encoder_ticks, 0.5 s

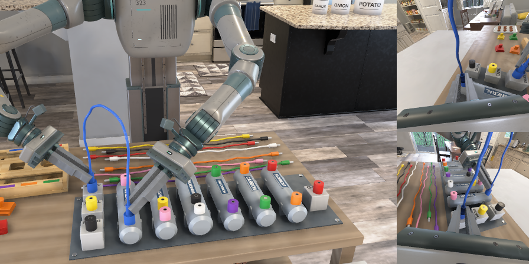R joints 70 57 -91 83 -39 39 -80, 688 -261 101, 30 78 -55, 93 -36 1, 13. L joints 73 3 -90 45 -66 27 -44, 846 -155 103, 40 -73 -55, -88 -48 0, 13. Torso joints 797. Base. Camera 1650 -176 692, -88 19 -44, 21 98 2
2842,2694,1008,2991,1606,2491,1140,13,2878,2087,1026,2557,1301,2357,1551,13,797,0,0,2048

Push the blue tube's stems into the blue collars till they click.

2864,2691,983,2994,1594,2491,1161,0,2890,2085,1010,2558,1294,2371,1577,0,795,0,0,2048
